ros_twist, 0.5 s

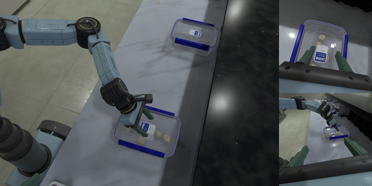R 464 -141 291, 13 91 -39, 98 -6 20, 110. L 620 175 126, 57 0 -82, 1 -100 1, 64. Camera 692 -174 879, -16 53 -83, 95 32 2

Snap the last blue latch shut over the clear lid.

right_twist: {linear: {x: 0.000, y: 0.000, z: 0.000}, angular: {x: 0.00, y: 0.00, z: 0.00}}
right_gripper: {position: 0.110}
left_twist: {linear: {x: 0.001, y: 0.013, z: -0.036}, angular: {x: 0.00, y: 0.00, z: 0.00}}
left_gripper: {position: 0.064}
